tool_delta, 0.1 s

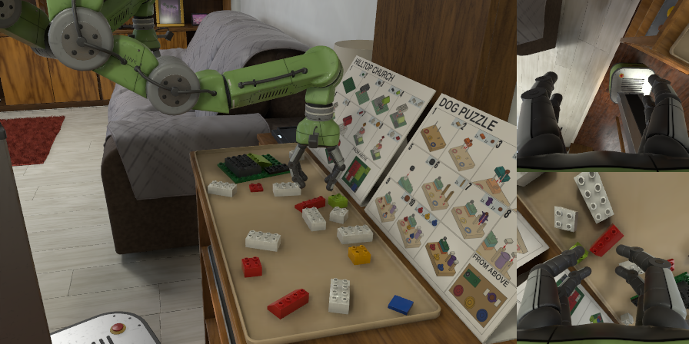R 128 457 980, 0 100 1, -98 0 21, 45, tips 18 -33 146, 18 27 146, -18 27 146, -18 -27 146. L -332 334 1442, 0 100 0, 56 0 -83, 126, tips 18 74 147, 18 -74 147, -18 -74 147, -18 74 147. Base. Camera 523, 0 41 91, 100 0 0

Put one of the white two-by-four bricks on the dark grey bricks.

R541470500500501543499t500503500i500503500m500503500r500496500 L500500500 B500500500
